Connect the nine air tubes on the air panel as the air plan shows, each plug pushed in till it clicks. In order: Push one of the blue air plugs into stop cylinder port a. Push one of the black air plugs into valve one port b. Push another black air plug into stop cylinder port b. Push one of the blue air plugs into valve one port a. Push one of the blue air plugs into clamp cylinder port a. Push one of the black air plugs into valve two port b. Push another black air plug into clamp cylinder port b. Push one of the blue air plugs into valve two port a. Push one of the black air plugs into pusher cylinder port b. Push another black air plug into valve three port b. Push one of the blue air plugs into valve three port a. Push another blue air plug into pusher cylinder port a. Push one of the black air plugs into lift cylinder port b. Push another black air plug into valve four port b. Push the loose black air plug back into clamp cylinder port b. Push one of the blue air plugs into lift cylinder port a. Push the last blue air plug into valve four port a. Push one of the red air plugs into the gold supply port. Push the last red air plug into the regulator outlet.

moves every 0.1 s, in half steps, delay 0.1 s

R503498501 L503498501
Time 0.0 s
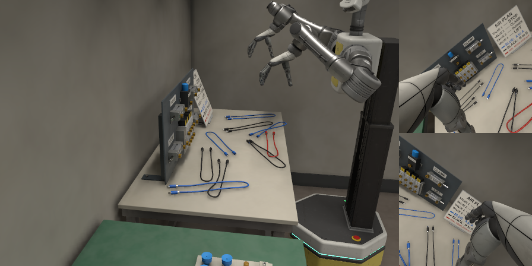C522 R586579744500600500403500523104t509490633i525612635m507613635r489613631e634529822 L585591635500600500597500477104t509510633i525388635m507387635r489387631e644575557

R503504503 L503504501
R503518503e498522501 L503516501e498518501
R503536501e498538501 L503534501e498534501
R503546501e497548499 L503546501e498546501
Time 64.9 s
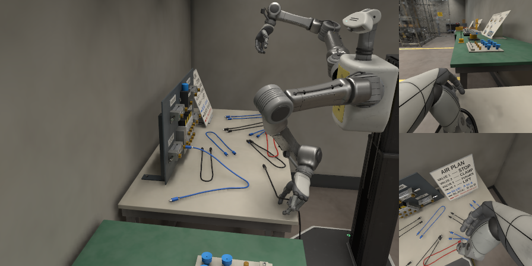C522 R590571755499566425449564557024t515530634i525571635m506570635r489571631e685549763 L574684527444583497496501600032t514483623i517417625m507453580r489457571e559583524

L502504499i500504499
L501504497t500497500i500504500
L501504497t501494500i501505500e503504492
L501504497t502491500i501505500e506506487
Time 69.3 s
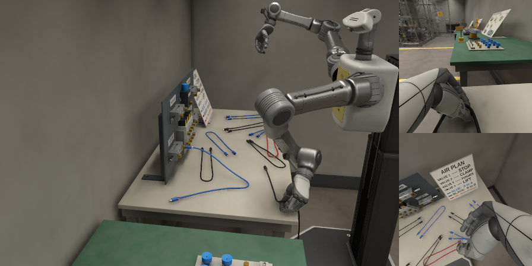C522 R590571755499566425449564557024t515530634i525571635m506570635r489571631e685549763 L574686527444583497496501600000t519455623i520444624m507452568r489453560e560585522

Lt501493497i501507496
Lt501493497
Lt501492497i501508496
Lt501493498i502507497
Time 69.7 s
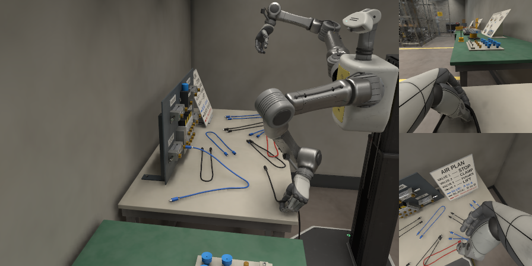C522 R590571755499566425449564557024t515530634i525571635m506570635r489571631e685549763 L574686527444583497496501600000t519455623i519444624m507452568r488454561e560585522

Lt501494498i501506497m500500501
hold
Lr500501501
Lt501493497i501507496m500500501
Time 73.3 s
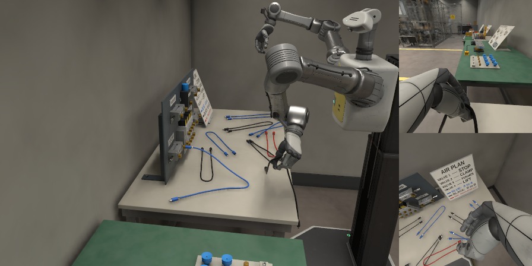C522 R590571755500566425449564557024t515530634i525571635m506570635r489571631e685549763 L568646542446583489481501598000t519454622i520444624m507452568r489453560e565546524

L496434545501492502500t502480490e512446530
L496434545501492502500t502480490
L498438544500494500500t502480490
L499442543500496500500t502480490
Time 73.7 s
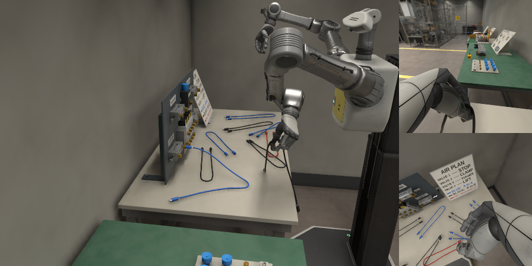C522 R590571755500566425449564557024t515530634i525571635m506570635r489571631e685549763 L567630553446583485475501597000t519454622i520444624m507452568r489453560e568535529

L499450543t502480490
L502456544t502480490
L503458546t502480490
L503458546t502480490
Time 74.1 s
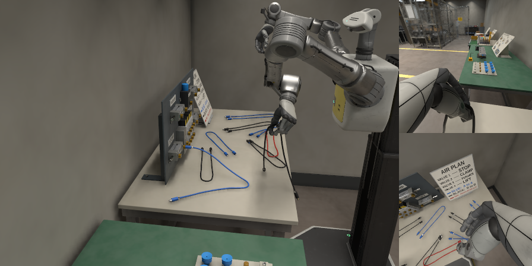C522 R590571755500566425449564557024t515530634i525571635m506570635r489571631e685549763 L567620563446583485474501596000t519454622i520444624m507452568r489453560e570529536

L505458545t502480490e515458544
L505458545t502480490e525446553
L505458545t502480490e522454547
L505458547t502480490
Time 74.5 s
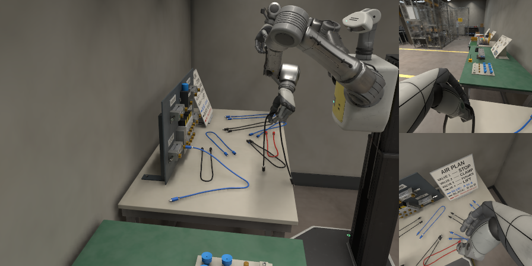C522 R590571755500566425449564557024t515530634i525571635m506570635r489571631e685549763 L568611573446583485474501596000t519454622i520444624m507452568r489453560e574519545

L505462547t502480490
L506466549t502480490e514476542
L507468551t502480490e525462555
L509468552t502480490e527464554
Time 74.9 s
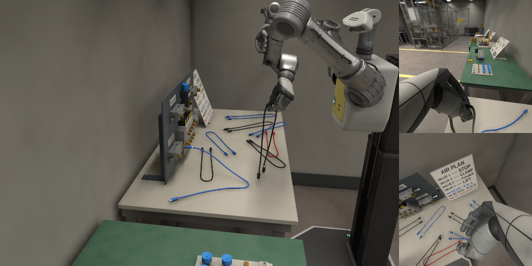C522 R589571755500566425449564557024t515530634i525571635m506570635r489571631e685549763 L568605583447583485474501596000t519454622i520444624m507452568r489453560e577513554

L509468552t502480490e520476546
L507470547t502480490
L505476536t502480490
L503484525t502480490
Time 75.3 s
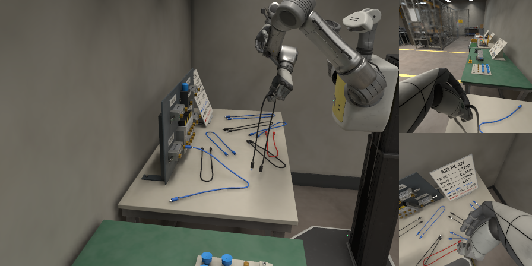C522 R590571755499566425449564557024t515530634i525571635m506570635r489571631e685549763 L570598594446583485474501596000t519454622i520444624m507452568r489453560e581509562

L502490512t502480490
Lt502480490
L504498499t502483492i504517489m500499500
Lt502481491i504519488
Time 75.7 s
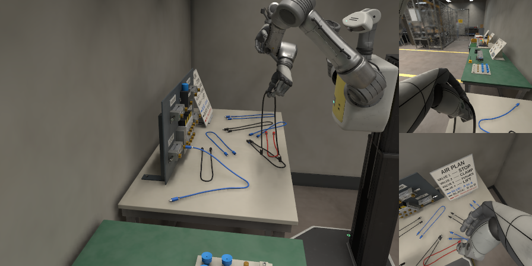C522 R590571755500566425449564557024t515530634i525571635m506570635r489571631e685549763 L570597596446583485474501596000t519454622i520444624m507452568r489453560e581509563

Lt502480490i504520487
Lt502483493i504517490
Lt501488495i502512493r500500499
Lt501490496i502510494
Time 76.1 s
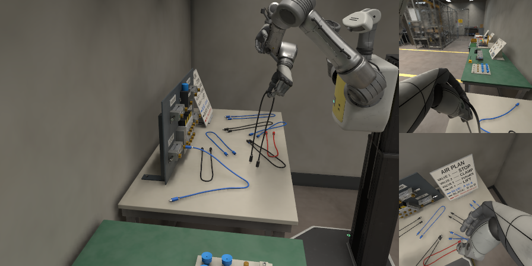C522 R590571755499566425449564557024t515530634i525571635m506570635r489571631e685549763 L570597597446583485474501597000t519454622i520444624m507451568r489453560e581509564

Lt501489496i501511494
Lt501487494i499513492
Lt501485493i502515491
Lt502487494i503513492
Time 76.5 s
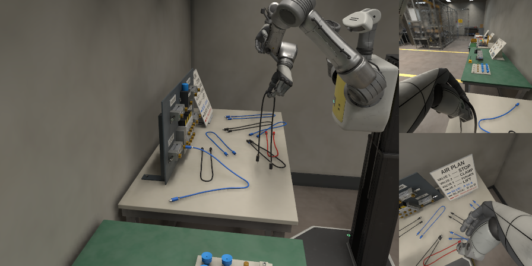C522 R590571755500566425449564557024t515530634i525571635m506570635r489571631e685549763 L570597597446583485474501597000t519454623i519444624m507451568r489453560e581509564

Lt502485493i503515490
Lt502483492i504517489
Lt502482491i504519488
Lt502480490i504520487r500500501
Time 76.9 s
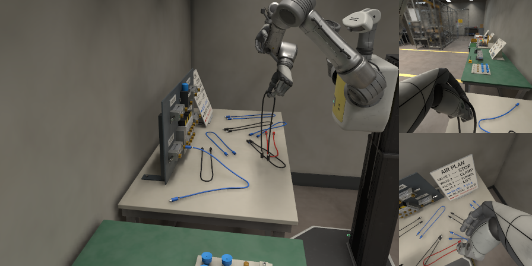C522 R590571755500566425449564557024t515530634i525571635m506570635r489571631e685549763 L570597597446583485474501597000t519454622i520444624m507451568r489453560e581509564

Lt502480490
Lt502480490i504520487
Lt502480490
Lt502480490
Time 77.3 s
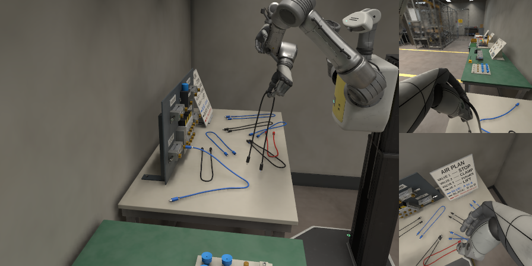C522 R590571755500566425449564557024t515530634i525571635m506570635r489571631e685549763 L570597597446583485474501597000t519454622i520444624m507451568r489453560e581509564

Lt502485494i503515491r500500499
Lt501490496i502510494m500500499
Lt501490496
Lt501490496
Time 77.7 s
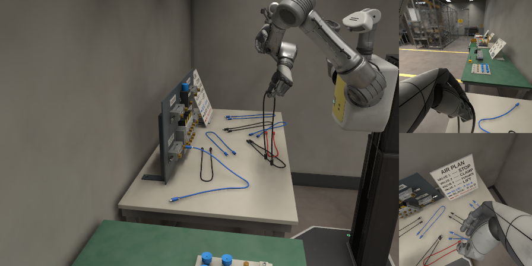C522 R590571755500566425449564557024t515530634i525571635m506570635r489571631e685549763 L570597597446583485474501597000t519454623i521444624m507451567r489453560e581509564

Lt501488495i501513493m500500501
Lt501486494i501515491m500500501r500500501
Lt502484493i502516490
Lt502483491i503518488
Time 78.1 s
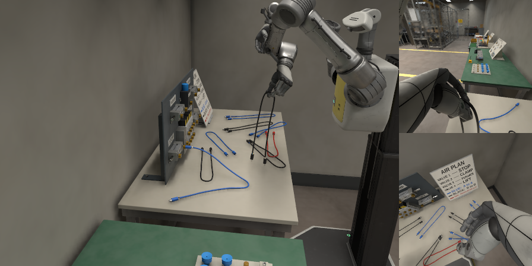C522 R590571755499566425449564557024t515530634i525571635m506570635r489571631e685549763 L570597597446583485474501597000t519454623i520444624m507451568r489453560e581509564

Lt502481490i504520487
Lt502480490
Lt502480490
Lt502480490
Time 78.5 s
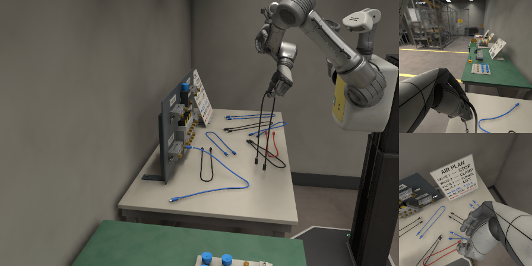C522 R590571755500566425449564557024t515530634i525571635m506570635r489571631e685549763 L570597597446583485474501597000t519454622i520444624m507451568r489453560e581509564

Lt501485493i503515490r500500499
Lt501491496i502510494m500500499
Lt501490496i502511494
Lt501487495i502513492
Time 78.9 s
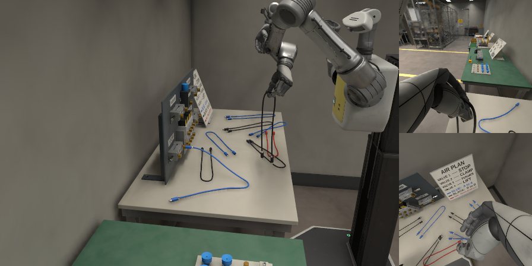C522 R590571755500566425449564557024t515530634i525571635m506570635r489571631e685549763 L570597597446583485474501597000t519454622i520444624m507451567r489453560e581509564

Lt502485494i503515491m500500501
Lt502483492i503517489m500500501
Lt502482491i502519488r500500501
Lt502481490i503519487
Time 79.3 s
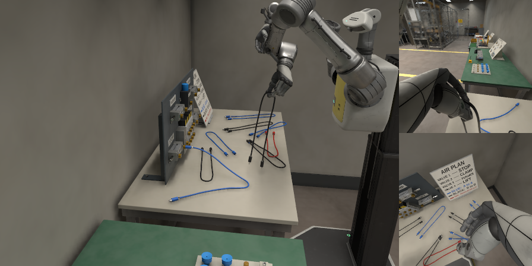C522 R590571755500566425449564557024t515530634i525571635m506570635r489571631e685549763 L570597597446583485474501597000t519454622i520444624m507451568r489453560e581509564

Lt503480490i504520487
Lt502480490
Lt502480490
Lt502482492i504518489
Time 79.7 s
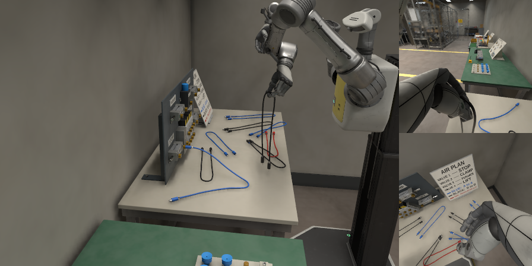C522 R590571755500566425449564557024t515530634i525571635m506570635r489571631e685549763 L570597597446583485474501597000t519454622i520444624m507451568r489453560e581509564

Lt502485493i504516490r500500499
Lt502483492i504517489
Lt502481491i504519488
Lt502480490i504520487
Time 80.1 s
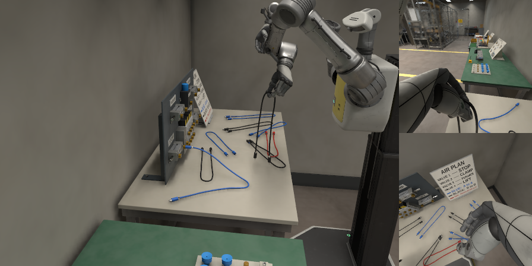C522 R590571755500566425449564557024t515530634i525571635m506570635r489571631e685549763 L570597597446583485474501597000t519454622i519444624m507451568r489453560e581509564

Lt502480490
Lt502480490
Lt502480490
Lt502480490
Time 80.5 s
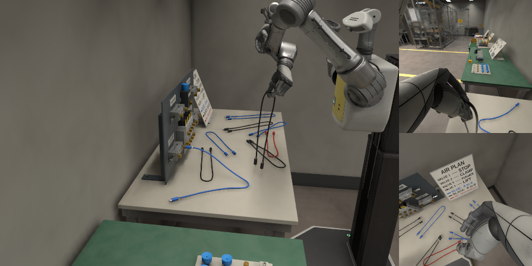C522 R590571755500566425449564557024t515530634i525571635m506570635r489571631e685549763 L570597597446583485474501597000t519454622i520444624m507451568r489453560e581509564

Lt502480490
Lt502485493i503516490
Lt501491496i502510494m500500499
Lt501489495i502512493
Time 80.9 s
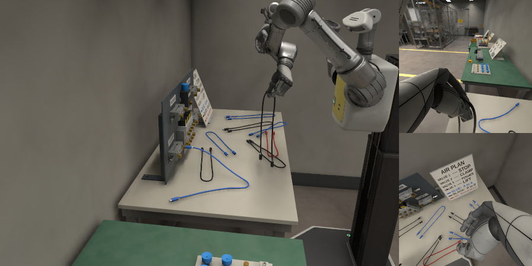C522 R590571755500566425449564557024t515530634i525571635m506570635r489571631e685549763 L570597597446583485474501597000t519454622i520444624m507451568r489453560e581509564

Lt501486494i502514491
Lt502484493i501516490
Lt502483492i502518489m500500501
Lt502481491i503519487r500500501
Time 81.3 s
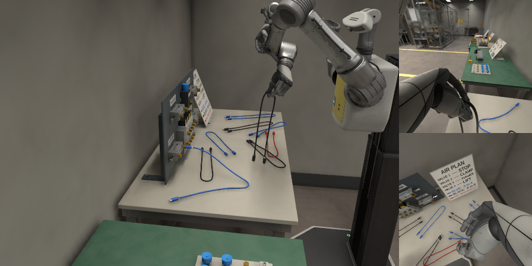C522 R590571755500566425449564557024t515530634i525571635m506570635r489571631e685549763 L570597597446583485474501597000t519454622i520444624m507451567r489453560e581509564

Lt502480490i504520487
Lt502480490
Lt502480490
Lt502482491i504518488
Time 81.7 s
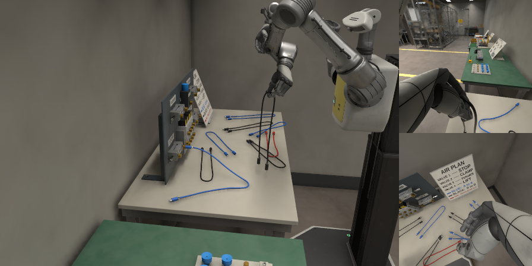C522 R590571755500566425449564557024t515530634i525571635m506570635r489571631e685549763 L570597597446583485474501597000t519454622i520444624m507451568r489453560e581509564

Lt501488495i502513492m500500499r500500499
Lt501490496i502511494
Lt501488495i502513492
Lt501486493i501515490
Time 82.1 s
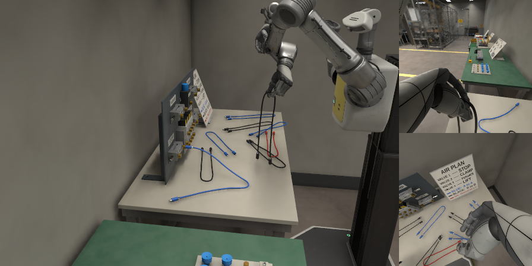C522 R590571755500566425449564557024t515530634i525571635m506570635r489571631e685549763 L570597597446583485474501597000t519454622i520444625m507451567r489453560e581509564

Lt502483492i503517489m500500501
Lt502482491i503519488r500500501
Lt502480490i504520486
Lt502480490
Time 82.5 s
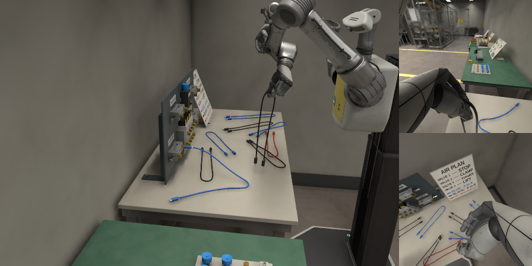C522 R590571755500566425449564557024t515530634i525571635m506570635r489571631e685549763 L570597597446583485474501597000t519454622i520444624m507451568r489453560e581509564

Lt502480490
Lt502480490i504520487
Lt502481491i504519488
Lt502485493i503516490r500500499
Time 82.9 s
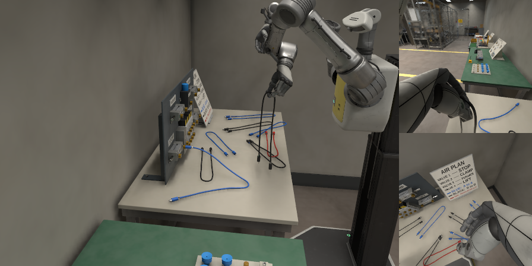C522 R590571755500566425449564557024t515530634i525571635m506570635r489571631e685549763 L570597597446583485474501597000t519454622i520444624m507451568r489453560e581509564

Lt502483492i504517489
Lt502481491i504519488
Lt502480490i504520486
Lt502480490i504520487
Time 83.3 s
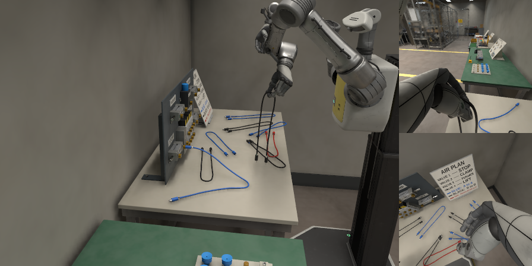C522 R590571755500566425449564557024t515530634i525571635m506570635r489571631e685549763 L570597597446583485474501597000t519454622i520444624m507451568r489453560e581509564

Lt502480490
Lt502480491i504520487
Lt502480491r500500501
Lt502480490
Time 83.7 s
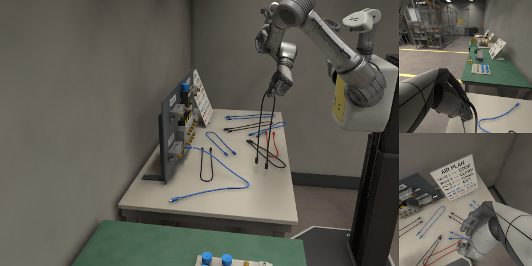C522 R590571755500566425449564557024t515530634i525571635m506570635r489571631e685549763 L570597597446583485474501597000t519454622i520444624m507451568r489453560e581509564

Lt502481491i504519488
Lt502487494i503514492m500500499
Lt501490496i502511494r500500499
Lt501488495i503513492
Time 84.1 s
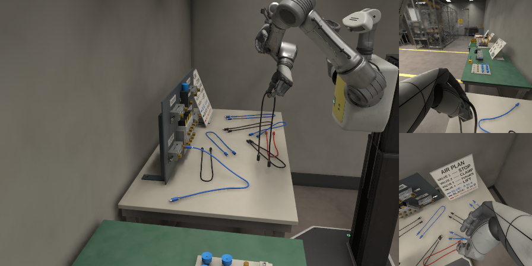C522 R590571755499566425449564557024t515530634i525571635m506570635r489571631e685549763 L570597597446583485474501597000t519454622i519444625m507451567r489453560e581509564

Lt501486493i503515490
Lt502483492i504517489m500500501
Lt502482491i504519488r500500501
Lt502480490i504520486
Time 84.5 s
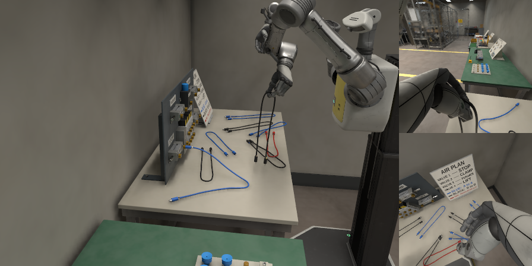C522 R590571755500566425449564557024t515530634i525571635m506570635r489571631e685549763 L570597597446583485474501597000t519454622i520444624m507451567r489453560e581509564

Lt502480490
Lt502480490
Lt502480490
Lt502480491i504520487
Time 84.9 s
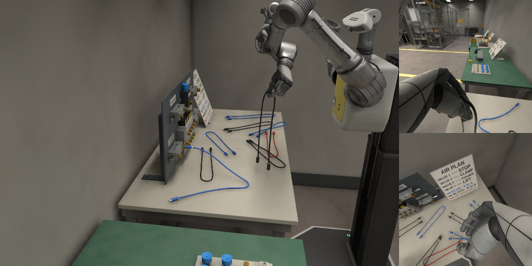C522 R590571755500566425449564557024t515530634i525571635m506570635r489571631e685549763 L570597597446583485474501597000t519454622i520444624m507451568r489453560e581509564

Lt502480491
Lt502480490
Lt502480490
Lt502480490
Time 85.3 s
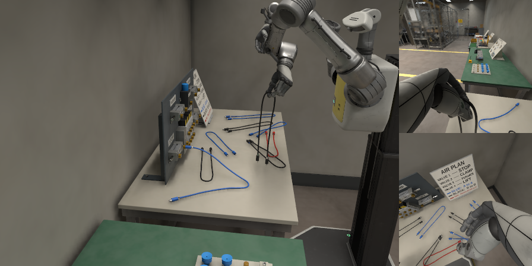C522 R590571755500566425449564557024t515530634i525571635m506570635r489571631e685549763 L570597597446583485474501597000t519453622i520444624m507451568r489453560e581509564

Lt502480490
Lt502480490
L503502497t502480490
L505508496t502480490
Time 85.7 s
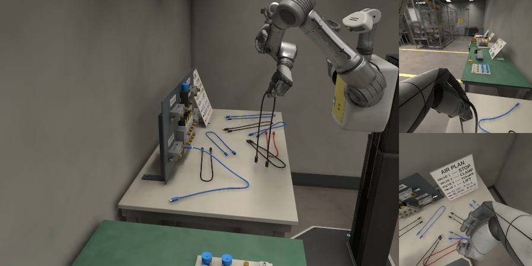C522 R590571755500566425449564557024t515530634i525571635m506570635r489571631e685549763 L570597597446583485474501597000t519453622i520444624m507451568r489453560e581509564

L507518497t502480490
L513532495t502481491i504519487
L518542495t502487494i503514491m500500499r500500499
L519548495t502487494
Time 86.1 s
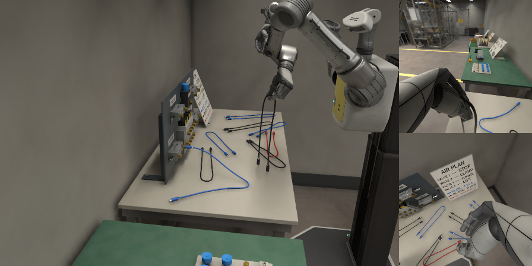C522 R590571755499566425449564557024t515530634i525571635m506570635r489571631e685549763 L572602596446583485474501597000t519453622i520444624m507451568r489453560e579512567

L521548492t502485493i504516490
L518546485t502483492i504518489e483522524
L512544476t502481491i504519487m500500501e485520512
L506538461t502480490i504520486
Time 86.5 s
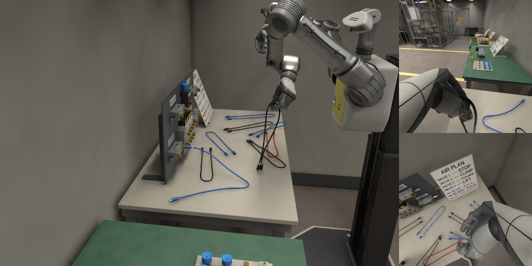C522 R590571755500566425449564557024t515530634i525571635m506570635r489571631e685549763 L575612594446583485474501597000t519454622i519444624m507451567r489453560e575517572

L501532448t502480490r500500501
L497528437t502480490
L496528433t502480490
L496528433t502480490
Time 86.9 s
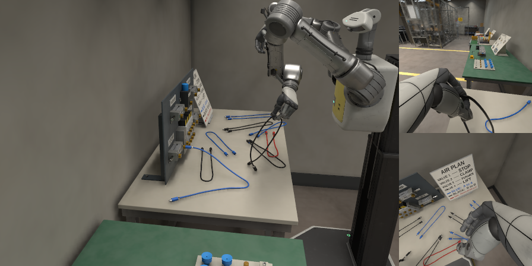C522 R590571755499566425449564557024t515530634i525571635m506570635r489571631e685549763 L575620584446583485474500597000t519453622i520444624m507451568r489453560e572521565

L494532436t502480490
L494536434t502480490e484522463
L495540431t502480490e484526463
L494544429t502480490e483530462
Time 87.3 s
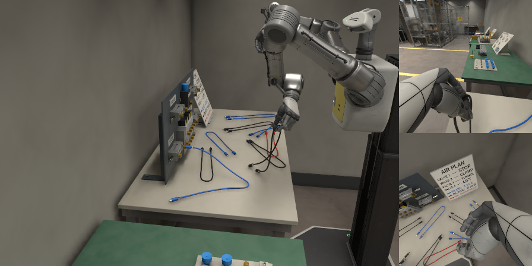C522 R590571755499566425449564557024t515530634i525571635m506570635r489571631e685549763 L573628568446583485474500597000t519453622i520444624m507451568r489453560e568525556

L492546430t502480490
L493548432500502500500t502480490
L494552436500506500500t502480490e477558445
L495554438500508500500t502480490e478566442
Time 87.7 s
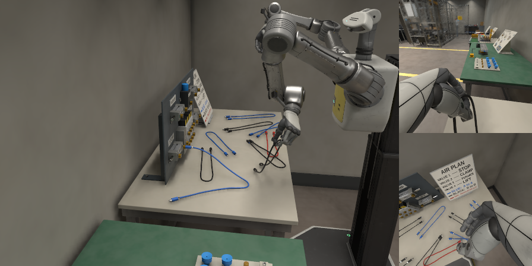C522 R590571755499566425449564557024t515530634i525571635m506570635r489571631e685549763 L571637556446583486475500597000t519453622i520444624m507451568r489453560e564534546

L495558438500510500500t502480490e480568443
L496558439498514501500t502480490e484570437
L497560441498514501500t502480490e490570440
L496562446501514502500t502480490e495566442
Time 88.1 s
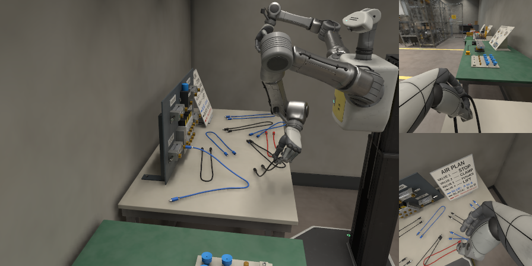C522 R590571755499566425449564557024t515530634i525571635m506570635r489571631e685549763 L570650544446583491484501599000t519453622i520444624m507451568r489453560e561549533

L496562450501514502500t502480490e499566442
L497562454500514500500t502480490e503564452
L498562460500514500500t502480490e507564450
L497562465500514500500t502480490e507560457
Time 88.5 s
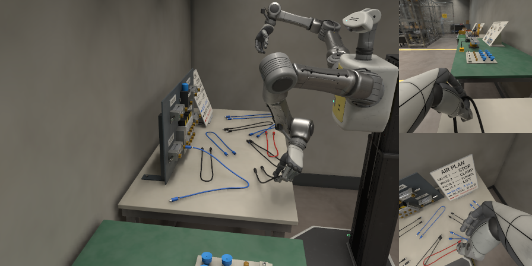C522 R590571755499566425449564557024t515530634i525571635m506570635r489571631e685549763 L569663534445583496494500600000t519453622i520444624m507451568r489453560e562562521

L498560467499514503500t502480490e503556469
L498554473501510502500t502480490e502546482
L499546481500506500500t502480490e508544476
L499540485t502480490e510540475
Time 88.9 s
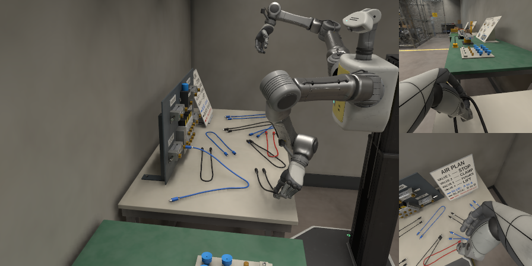C522 R590571755499566425449564557024t515530634i525571635m506570635r489571631e685549763 L568675528444583501502500600000t519453622i520444624m507451568r489453560e563573516

L499536487t502480490e508538482
L500532489t502480490e502530495
L501528491t502480490
L500522494t502480490
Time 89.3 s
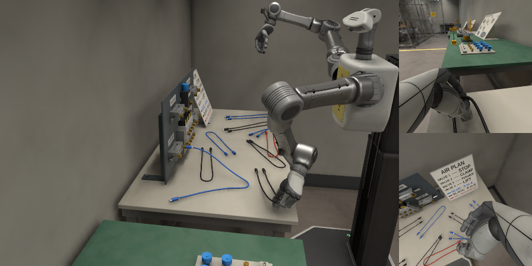C522 R590571755499566425449564557024t515530634i525571635m506570635r489571631e685550763 L567683526444583501503501600000t519453622i520444624m507451568r489453560e564579514

L500512496t502480490
Lt502480490
Lt502480490
Lt502480490
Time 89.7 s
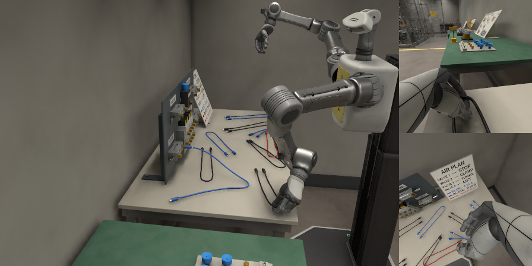C522 R590571755499566425449564557024t515530634i525571635m506570635r489571631e685549763 L567685526444583501503501600000t519453622i520444624m507451568r489453560e564581513

L502500499t502480490
Lt502480490
Lt502480490
L502500499t502480490
Lt502480490
Lt502480490
Lt502480490
